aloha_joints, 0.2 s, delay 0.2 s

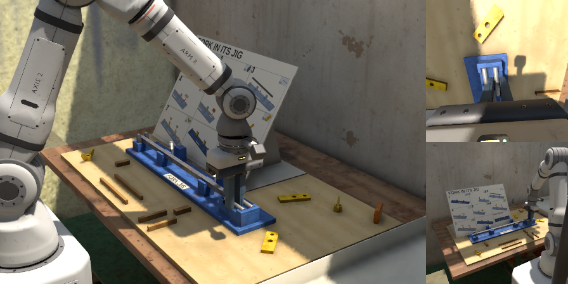R joints 24 17 119 0 44 -113, 459 -177 61, 0 0 -100, -100 2 0, 13. Torso joints 442. Base. Camera -189 -1070 632, 51 77 -37, 83 -56 0
[0.417, 0.295, 2.077, -0.001, 0.773, -1.970, 0.12, 0.442, 0.000, 0.000, 0.000]

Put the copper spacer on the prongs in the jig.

[0.422, 0.279, 1.982, 0.000, 0.886, -1.924, 0.12, 0.442, 0.000, 0.000, 0.000]
